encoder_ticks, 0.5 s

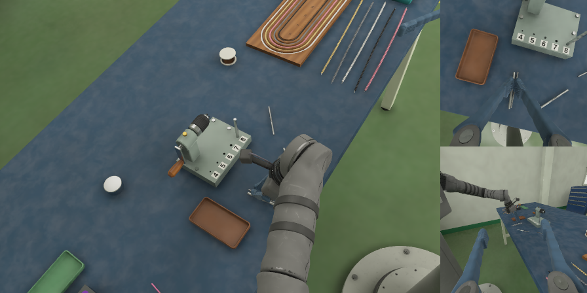R joints -15 28 33 128 -92 97 -90, 355 -243 231, 33 94 -7, 94 -32 9, 124. L joints 65 46 -82 118 77 -100 -71, 538 191 43, 43 5 -90, 11 -99 0, 0. Camera 280 534 918, 40 -38 -83, -81 -57 -12
1880,2369,2421,3508,1005,3152,1026,124,2792,2572,1114,3385,2919,907,1244,0

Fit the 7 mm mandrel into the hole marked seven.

1880,2369,2421,3508,1005,3152,1026,124,2765,2567,1106,3369,2876,935,1233,0
